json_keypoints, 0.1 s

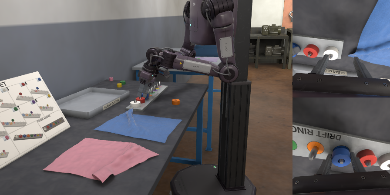R 396 -70 838, 34 -3 -94, 10 99 0, 46. L 426 118 901, 32 -12 -94, 37 93 0, 65. Base. Camera 517 1521 1280, -8 -96 -28, -100 9 -3
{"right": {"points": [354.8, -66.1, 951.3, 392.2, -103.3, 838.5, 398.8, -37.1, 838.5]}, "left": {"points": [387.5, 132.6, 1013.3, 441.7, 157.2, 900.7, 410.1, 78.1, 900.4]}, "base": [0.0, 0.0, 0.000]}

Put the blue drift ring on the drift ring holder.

{"right": {"points": [354.8, -66.4, 943.7, 392.7, -98.8, 830.9, 398.4, -42.1, 830.9]}, "base": [-0.1, 0.0, 0.000]}
